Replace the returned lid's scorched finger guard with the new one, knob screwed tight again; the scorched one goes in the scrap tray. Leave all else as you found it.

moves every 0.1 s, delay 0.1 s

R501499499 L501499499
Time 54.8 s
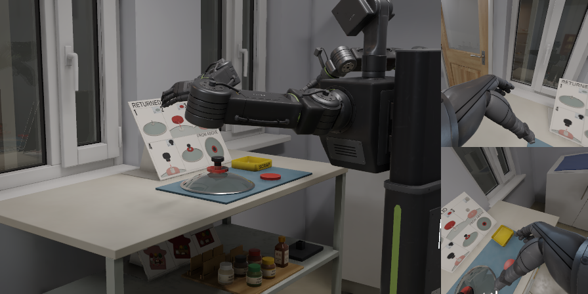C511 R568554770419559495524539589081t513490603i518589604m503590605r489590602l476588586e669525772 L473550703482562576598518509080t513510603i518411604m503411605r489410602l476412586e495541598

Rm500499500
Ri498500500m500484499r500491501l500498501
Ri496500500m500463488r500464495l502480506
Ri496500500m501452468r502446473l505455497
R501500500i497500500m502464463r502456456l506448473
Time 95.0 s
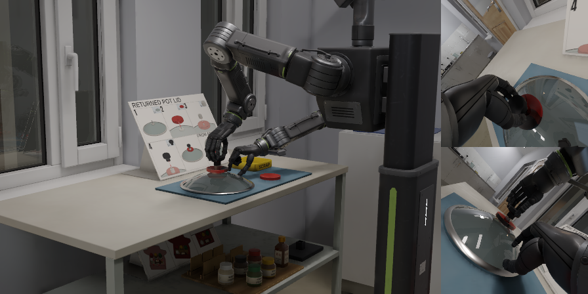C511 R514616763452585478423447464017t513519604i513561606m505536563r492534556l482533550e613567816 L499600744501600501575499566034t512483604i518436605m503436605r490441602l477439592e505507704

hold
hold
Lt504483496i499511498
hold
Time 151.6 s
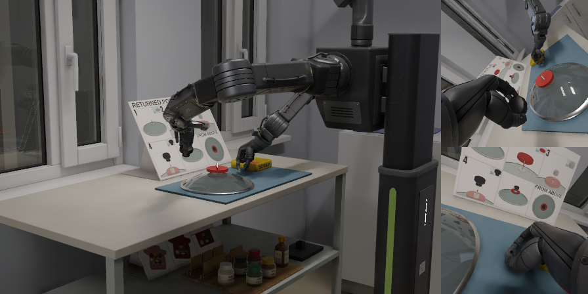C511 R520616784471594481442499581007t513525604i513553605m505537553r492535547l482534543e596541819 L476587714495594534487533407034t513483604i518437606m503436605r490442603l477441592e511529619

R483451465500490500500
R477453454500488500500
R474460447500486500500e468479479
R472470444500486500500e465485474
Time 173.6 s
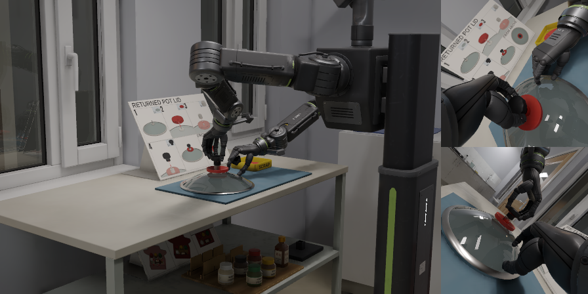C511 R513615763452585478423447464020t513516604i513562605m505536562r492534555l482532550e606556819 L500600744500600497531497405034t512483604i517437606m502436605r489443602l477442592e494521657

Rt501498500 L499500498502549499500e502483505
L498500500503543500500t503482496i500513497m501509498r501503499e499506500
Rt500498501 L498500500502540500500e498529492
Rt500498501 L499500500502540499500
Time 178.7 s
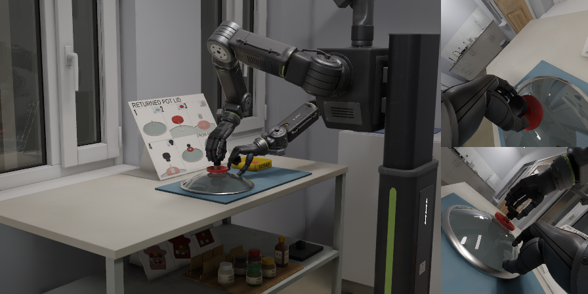C511 R513615763452585478423447464019t513517605i513562605m505536562r492534555l482532550e606556819 L499600744500600500564500577048t512491604i517430605m503430606r490430602l477429592e507507707

hold
Rt501498500 Lt500497500i500502500m500503500r500502500l500501500
L500500498t500495500i500505500m500505500r500505500l500504500
L500500498500501500500t500495500m500505500
L500500498500502500500t500495500i500505500m500506500r500505500l500504500
L500500499500505500500t500496500i500505500m500506500r499505500l500504500
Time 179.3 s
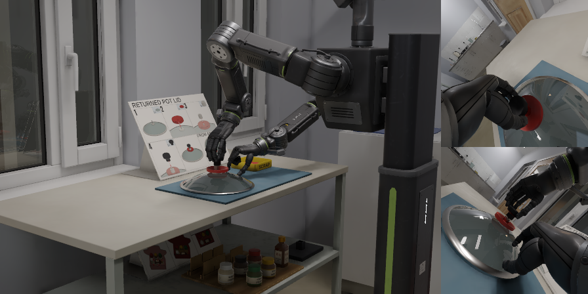C511 R513615763452585478423447464019t513517605i513562605m505536562r492534555l482532550e606556819 L499600744500600500565500576039t513487605i517435605m503435606r490435602l477433592e507507707

L501500499500510500500t500501500i500505500m500506500r499505500
L501500499501522500500t500498499i500502499m500502499r500505500l500505500
L501500500501535500500t500489498i500505499m500503498r500504500l500505500
L501500500500551500500t501481496i500508498m500504498e499483487
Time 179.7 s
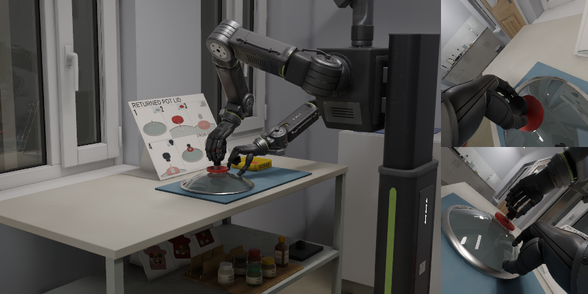C511 R513615763452585478423447464020t513517605i513562605m505536562r492534555l482532550e606556819 L498600744500600500575500567037t513487604i517437605m503437606r489441602l477437592e506506706

L501500500500564500500t501480496i500510499m501505499e492487475
L502500499500573499500t501480496i500510498m501506499l500501500e477502451
L503500499500578499500m501507499r500501500l500502500e464524426
Rt500498500 L503500498501579499500e461541406
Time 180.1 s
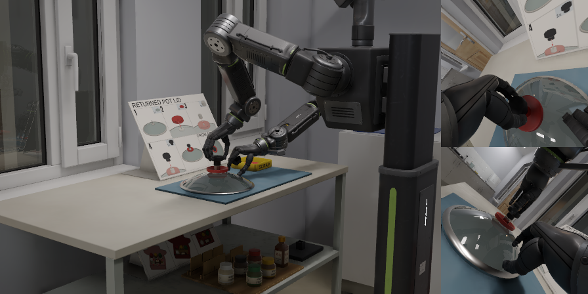C511 R513615763452585478423447464019t513517605i513562605m505536562r492534555l482532550e606556819 L499600744501600499600499506034t513485604i518438605m503437605r489442602l477440592e504502699

L503500498502580500500e469551399
L502500498502580500500i500511498m501508498e481554401
L501500497502578501500e492546413
L500500497502571501500e499531437
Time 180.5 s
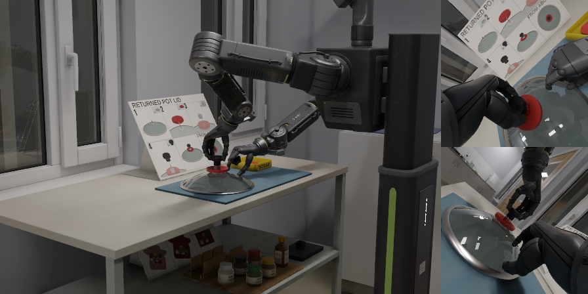C511 R513615762452585478423447464020t512516604i513562605m505536562r492534555l482532550e606556819 L500600744502600498570497429034t511483604i518437605m503436606r489443602l477442592e494514671

L500500497503562500500
Rt501500500 L501501498502555499500
L500500498502548500500e502482507
L499500500502543500500e500502503
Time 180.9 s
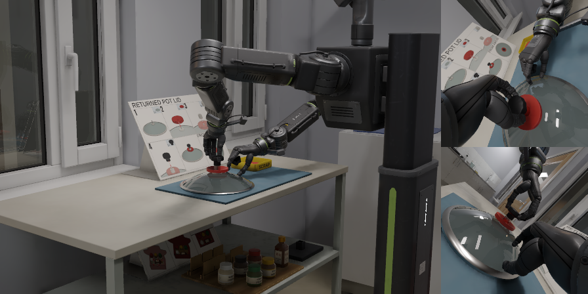C511 R513615762452585478423447464020t512516604i513562605m505536562r492534555l482532550e606556819 L500600743501600498509498400034t510483604i518437605m503436606r489443602l477442592e494519657

L499500500502540500500t506483496i499511498m500510498r501503499e498528492
L500500500502540499500
Rt501499501 L500500499501548498500
L500500498500560498500t500481496m501507498
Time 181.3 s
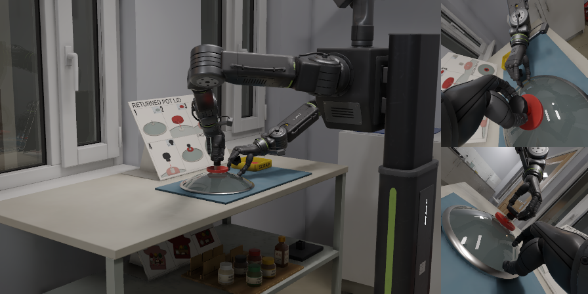C511 R513615762452585478423447464020t512516604i513562605m505536562r492534555l482532550e606556819 L499600743499600499466499406034t515484604i517437605m503437605r490445602l477442592e494522656

Rt501500501 L501500498500570498500
L501500499501576498500t497482496r499499500e498522551
L501500499501571497500e500509556
L501500499501561497500e502495555
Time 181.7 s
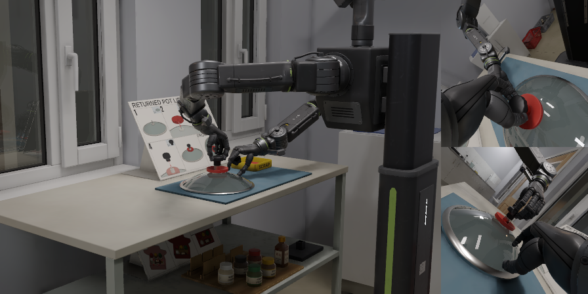C511 R513615763452585478423447464019t513517605i513562605m505536562r492534555l482532550e606556819 L499600743498600499413498451034t514483605i517437605m503437605r490445601l477442592e493532664

L501500500500543498500
hold
L501500500499511499500
hold
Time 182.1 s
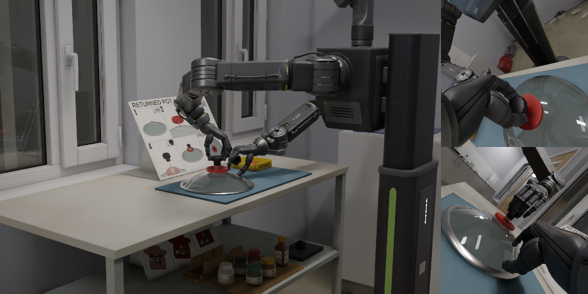C511 R513615763452585478423447464019t513517605i513562605m505536562r492534555l482532550e606556819 L499600743500600500400500494034t514484605i518437605m503437605r489445601l477442592e493531677

hold
Rt501500500
Lt499483496i500510498r500501500
Lt499492499i500504500m500503500
Lt500501500i500499500m500499500r500499500
L502500500500498500500r500498500l500499500
L501500499500496500500t500501500i500498500m500498500r500497500l500498500
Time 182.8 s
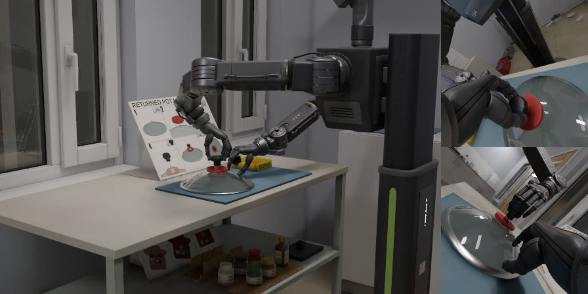C511 R513615763452585478423447464019t513517605i513562605m505536562r492534555l482532550e606556819 L499600743500600500400500496036t514485605i518437606m503437606r489445601l477442592e493531679

L501500499500487500500t500501500i500497500m500497500r500497500l500496500e499496490
L501500499500474500500t500503500i500496500m500496500r500496500l500495500
L501500499500456500500t499506500i500495500m500495500r500489500l500490500
Rt500499499e500505498 L501499500500440500500t499504500r500489501e499490454
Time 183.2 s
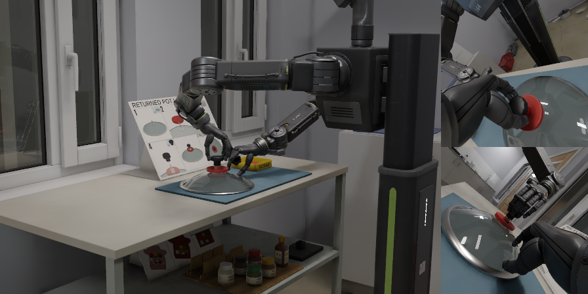C511 R513615763452585478423447464019t513517605i513562605m505536562r492534555l482532550e606556819 L499600743500600499401500485041t514488605i518434605m503434606r489441602l477438592e493530676

L501499500501429500500l500494500
L501499500501423500500l500496500e503471459
L502498500502432499500t500499500
Rt501500501 L503497501503447499500
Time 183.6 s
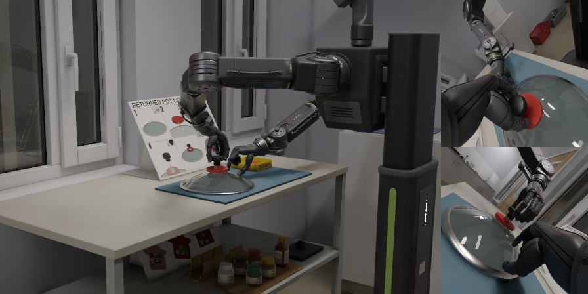C511 R513615762452585478423447464020t512516604i513562605m505536562r492534555l482532550e606556819 L499601743498600498433497426049t513492605i518430605m503430606r489431602l477429592e493526663

L503497501503462499500e506460506
L502498500502471499500e507458518
Rt501500501 L501498499501474499500e507467518
L502499499500475499500e503485506
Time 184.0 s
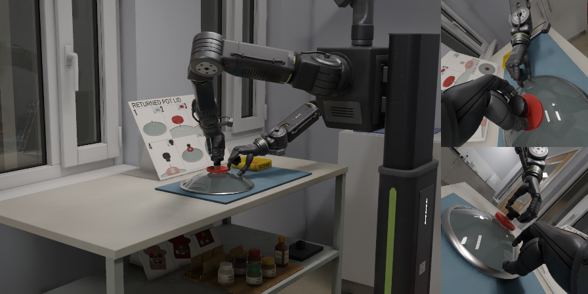C511 R513615762452585478423447464020t512517604i513562605m505536562r492534555l482532550e606556819 L499601744500600499477499403048t513491605i518430605m503430606r489431602l477428592e494513662

L504500499500472499500
L503500500500459500500e494550471
L499499501500443501500
L494497502501429503500
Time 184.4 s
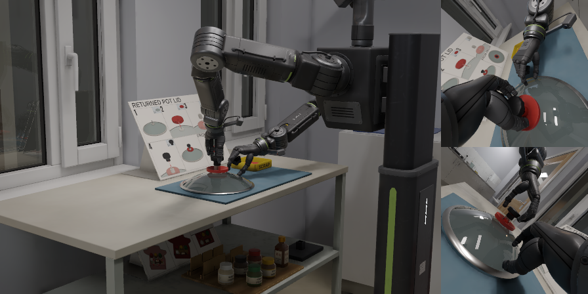C511 R513615763452585478423447464019t513517605i513562605m505536562r492534555l482532550e606556819 L501601743502600498506497400048t513491605i518430605m503430606r489431602l477428592e494514660

Rt501500500 L493495503502422503500e495536522
L495496503503419503500e496515547
L498497503502419502500e500489570
L499499501501419502500e511460592
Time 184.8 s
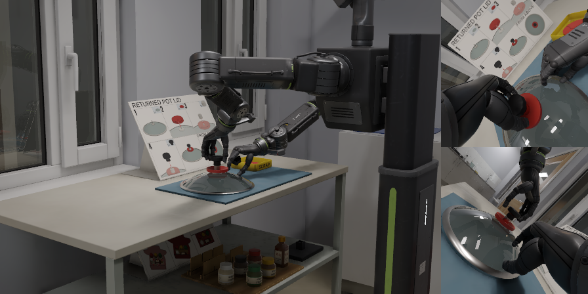C511 R513615763452585478423447464020t512517605i513562605m505536562r492534555l482532550e606556819 L500601744502600498574497433048t513491605i518430605m503430606r489431602l477428592e493527662

L498498500499419503500e524444601
L497497498498418503500r500499500e534444596
L496496498497419503500e538457582
L497495498498429503500e533473561
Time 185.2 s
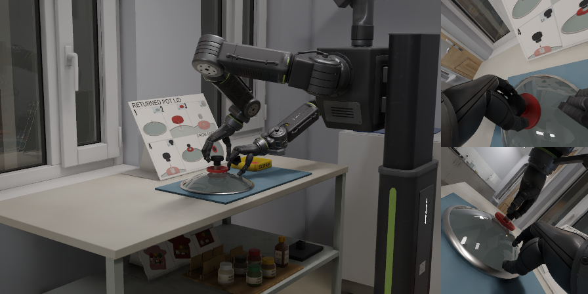C511 R513615763452585478423447464019t513517605i513562605m505536562r492534555l482532550e606556819 L499601744503600501599497512048t513491605i518430605m503430606r489430602l477428592e497514689

L499496499498443502500e526485544
L500497500499463501500e517493527
L500498500499479500500
L500499499
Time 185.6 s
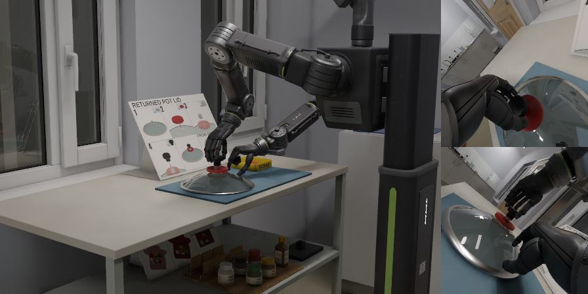C511 R513615763452585478423447464019t513517605i513562605m505536562r492534555l482532550e606556819 L499600744500600500571499571048t513491605i518430605m503430606r489430602l477428592e505507705

hold
hold
hold
Lt500498500i500503500m500503500r500503500l500501500
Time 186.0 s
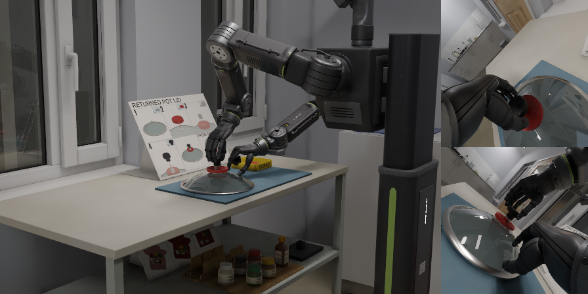C511 R513615763452585478423447464019t513517605i513562605m505536562r492534555l482532550e606556819 L499600744500600500565500576048t513491605i518430605m503430606r489430602l477428592e506507707

Rt500499500 L500500499500501500500t500496500i500505500m500505500r500505500l500503500
Lm500506500
L501500499500502500500t500496500i500505500m500506500r500505500l500503499
L501500499500505500500t500496500i500505500m500506500r500506500l500503499
L501499499500510500500t500496500i500505500m500501500r500506500l500503500
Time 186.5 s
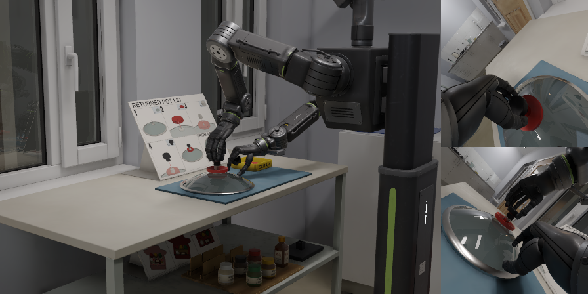C511 R513615763452585478423447464019t513517604i513562605m505536562r492534555l482532550e606556819 L499600744500600500566500575039t513487605i518435605m503436606r489435603l477431592e506507707

L501499500500522500500t499500500i500501500m500502500r500506500l500506500
L501500500501535500500t500493499i500505499m500503499l500508500
L501500500501551500500t500485497i500509498m500506498e499483486
L501500499500564500500t501480495i499511497m501507497e492485474
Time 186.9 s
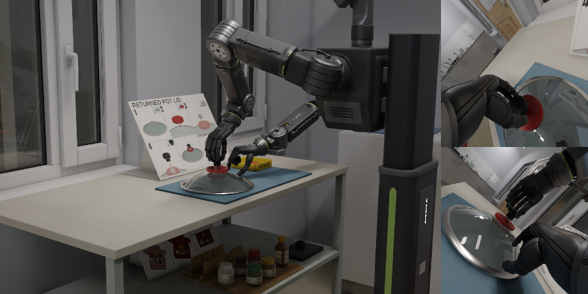C511 R513615763452585478423447464020t513517604i513562605m505536562r492534555l482532550e606556819 L499600744500600500579500562037t513486605i518436606m503436606r489442603l477438592e506505705

L503500499500573500500i499510498m501506498e477502451
L503500499500577499500t501480495i499511498m501508498r500502500l500502500e464523425
L503500499501579499500i500511498e461542405
L503500498502579500500i500513498e469551398
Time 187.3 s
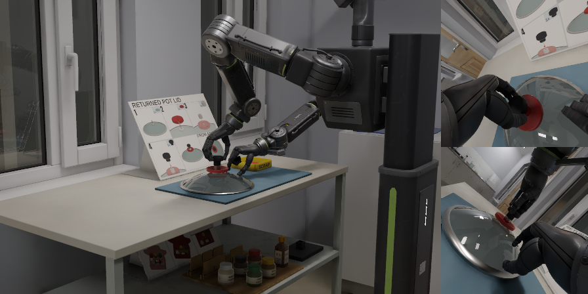C511 R513615763452585478423447464019t513517604i513562605m505536562r492534555l482532550e606556819 L499600744501600499600499495034t513484604i517437605m503437605r489443603l477441592e501504693

L502500498502579501500e481553401
L501500497502578501500e493546415
L500500497502571501500t504482496m501510498r501502499e500531440
L501500497502562500500
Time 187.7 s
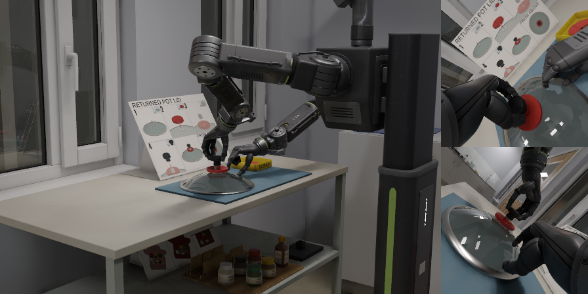C511 R513615762452585478423447464020t512516604i513562605m505536562r492534555l482532550e606556819 L500600744501600498562498422034t511484604i518437605m503436605r489444603l477443592e493518664

L501500497502555499500e503483496
L500500498502548499500e502481507
L499499500502542500500e499503502
L498499501502539500500e498526494
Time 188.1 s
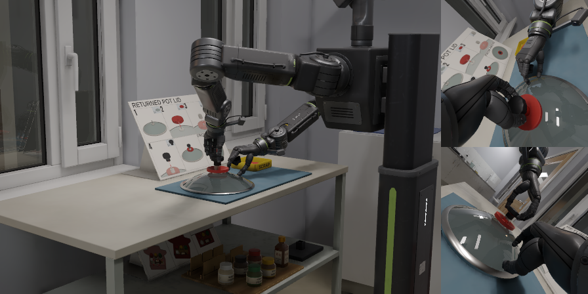C511 R513615763452585478423447464020t513517604i513562605m505536562r492534555l482532550e606556819 L500601743500600498502498400034t512484604i518437606m503437605r490445602l477443592e494517657

Rt500500501 L499499500501539499500
L499500499501548498500t500480495i499511497m500507498
L500500499500559498500
Rt500499500 L500500499501570498500
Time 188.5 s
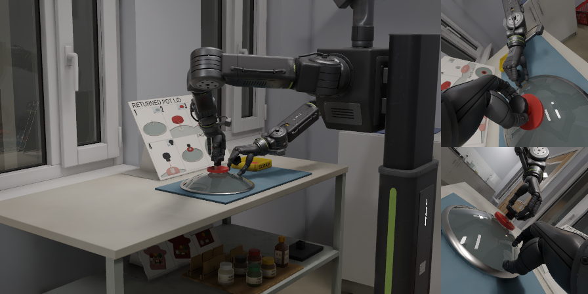C511 R513615762452585478423447464019t513518605i513562605m505536562r492534555l482532550e606556819 L499600743499600499460498408034t516485605i518438606m503438605r490446602l477443592e494525656

L500500500501576498500t497481495i500513497e498520552
L500500500501571497500e500510557
L500499500500561498500e502496556
L500499500500542498500e503490543
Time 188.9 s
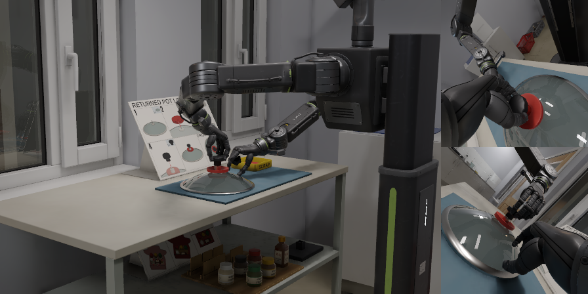C511 R513615762452585478423447464019t513517605i513562605m505536562r492534555l482532550e606556819 L499601743499600500408499460034t516484604i518437605m503437605r490446602l477443592e493533668

L500499501499524499500
Rt500499500
hold
Lt497482496i499513498m501508498
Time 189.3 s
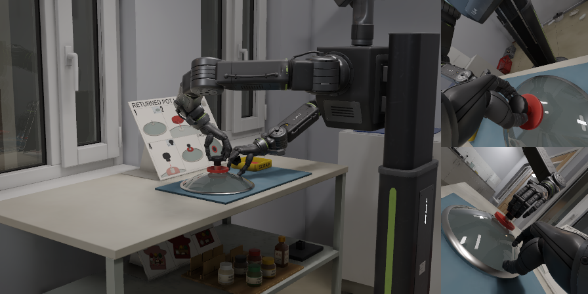C511 R513615762452585478423447464019t512517605i513562605m505536562r492534555l482532550e606556819 L499600743500600500400500496034t515484604i518437605m503437605r490446602l477443592e493530678

hold
L501499500500500500500t497483496i499511498m501507498
Rt501499500 Lt499492499i500505499m500503499
Lt501500500i500499500m499500500
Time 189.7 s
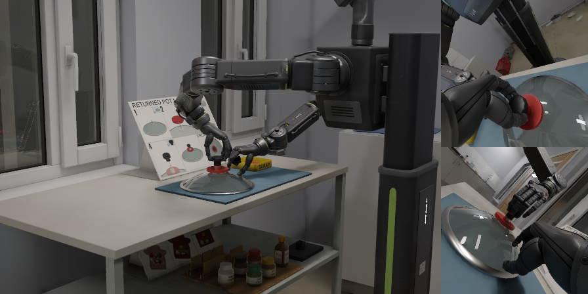C511 R513615762452585478423447464019t512517604i513562605m505536562r492534555l482532550e606556819 L499600743500600500400500497034t514484604i518437606m503437605r490446602l477443592e493530679

L501499501500498500500t501501500m500499500r500499500l500499500
L501499500500495500500t500501500i500498500m500498500r500498500l500498500
L501500500500486500500t500502500i500498500m500497500r500497500l500497500
L501500499500474500500t499503500i500496500m500496500r500495500l500495500
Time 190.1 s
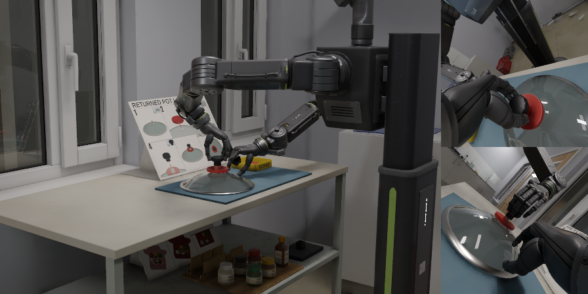C511 R513616762452585478423447464019t513517604i513562605m505536562r492534555l482532550e606556819 L499600743500600500400500494038t515486605i518435606m503436606r490445602l477442592e493530679

Rt501498500 L501500499500456500500t498506500i500495500m500495500r500489500l500491500e497496465
L501499499500440500500t498504500i499497500r500489500l500489500
L501499499500430500500r500490500e501483451
L501499499501426499500t499500500
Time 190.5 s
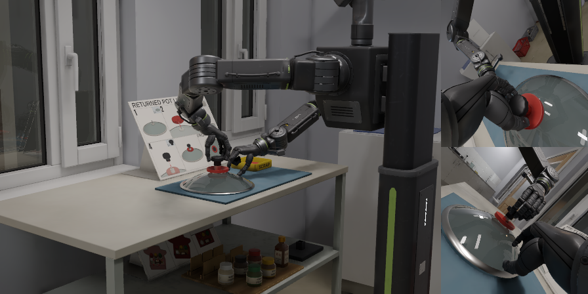C511 R513616762452585478423447464019t513517604i513562605m505536562r492534555l482532550e606556819 L499601743499600499413498450048t514491605i518431606m503430606r490434602l477431592e492529670

L502498500502433499500e504475470
Rt501499501 L503497501502446499500l500499500
L503497502502459499500
L502498501502467499500
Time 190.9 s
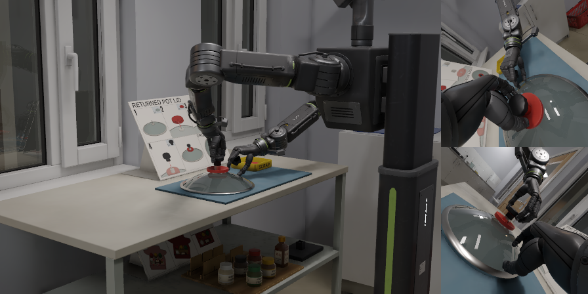C511 R513615762452585478423447464020t513517604i513562605m505536562r492534555l482532550e606556819 L499601743499600498465498406048t513491605i517431606m503430606r490430602l477428592e493521659

L502499500501470499500e506463518
L504499499501471499500e502490502
L505500500500462499500e497531480
L502500500500448500500e495554475
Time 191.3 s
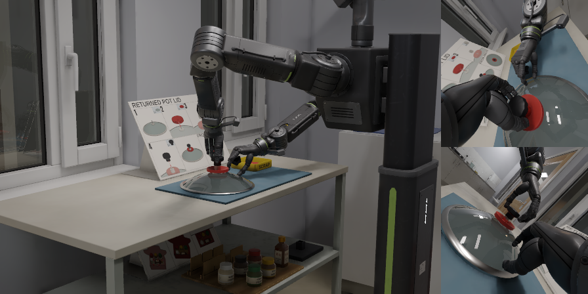C511 R513615763452585478423447464019t513517604i513562605m505536562r492534555l482532550e606556819 L500601743500600499497499400048t513491605i517431606m503430606r490430602l477428592e495511662

L496498501501434502500
L493496502502425503500e495538512
L494495503503421503500e496522538
L497496503502419503500e497502560
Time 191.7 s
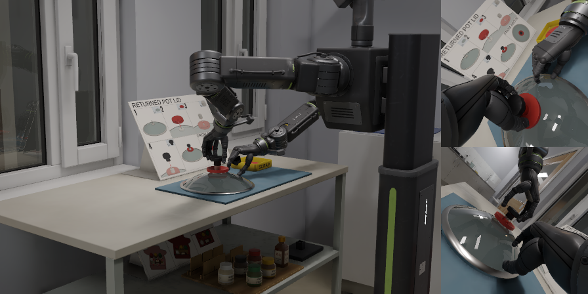C511 R513615762452585478423447464020t513517605i513562605m505536562r492534555l482532550e606556819 L500601743502600497559497419048t513491605i517431606m503430606r490430602l477428592e493526657

L499498502501419502500e505471584
Rt500499500 L499498501500419502500e518446600
L498498500498419503500e530439601
L496496498497419504500e537449590
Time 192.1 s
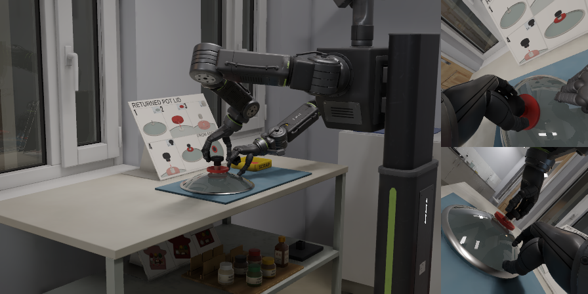C511 R513615762452585478423447464019t513517604i513562605m505536562r492534555l482532550e606556819 L500601744504600501600496491048t513491605i517431606m503430606r490430602l477428592e493522678

L496495498497425503500e536466571
L498495498498436503500e529479550
L500497499499454502500e521488533
hold
